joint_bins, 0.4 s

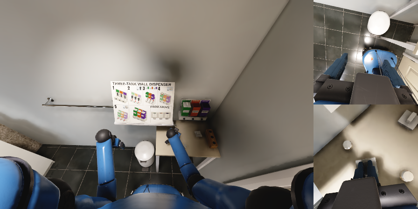R joints -18 8 76 -29 -64 60, 564 -160 55, 47 -30 -83, -55 -84 -1, 13. L joints 17 -8 121 2 -107 -16, 383 300 166, 10 0 -99, 0 -100 0, 94. Torso joints 800. Base. Camera 110 3 925, 68 2 -74, 3 -100 0

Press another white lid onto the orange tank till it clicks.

149 105 202 148 109 72 0 128 129 127 128 128 128 255 128 128 128 128
